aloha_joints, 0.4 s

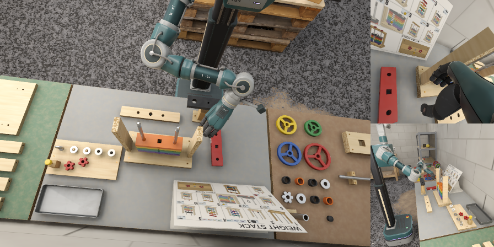R joints 51 23 -74 106 16 -109 96, 514 -31 171, 2 -7 -100, 85 -52 5, 54, tips 15 13 124, 21 81 125, 4 81 125, -13 82 122, -28 84 109. Torso joints 764. Base. Camera 791 -202 933, -35 7 -93, -8 99 10
[0.896, 0.396, -1.291, 1.845, 0.272, -1.905, 1.675, 0.56, 0.015, 0.013, 0.124, 0.021, 0.081, 0.125, 0.004, 0.081, 0.125, -0.013, 0.082, 0.122, -0.028, 0.084, 0.109, 0.764, 0.000, 0.000, 0.000]

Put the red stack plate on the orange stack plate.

[0.853, 0.181, -1.292, 1.385, 0.192, -1.792, 1.861, 0.56, 0.015, 0.012, 0.124, 0.021, 0.082, 0.125, 0.004, 0.081, 0.125, -0.013, 0.082, 0.122, -0.028, 0.084, 0.109, 0.764, 0.000, 0.000, 0.000]
